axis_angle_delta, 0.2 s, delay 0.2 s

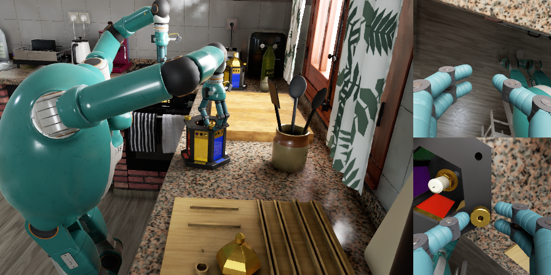R 465 -24 169, 0 0 -100, 63 -77 0, 30, tips 0 -24 145, 12 23 146, -12 23 146. L 299 370 281, 0 0 -100, 1 -100 0, 24, tips 0 21 146, 12 -20 146, -12 -20 147. Base. Camera 302 -1084 580, 12 91 -40, 99 -12 3

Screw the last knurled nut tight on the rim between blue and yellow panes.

right position: 0.0 0.0 -0.1; rotation: 0.00 0.00 1.00 32.2; gripper: 2.9; thumb: 0.0 0.0 0.0; index: 0.0 0.0 0.0; middle: 0.0 0.0 0.0
left position: 0.0 0.0 0.0; gripper: 2.4; thumb: 0.0 0.0 0.0; index: 0.0 0.0 0.0; middle: 0.0 0.1 0.0
base: 0.0 0.0 0.0
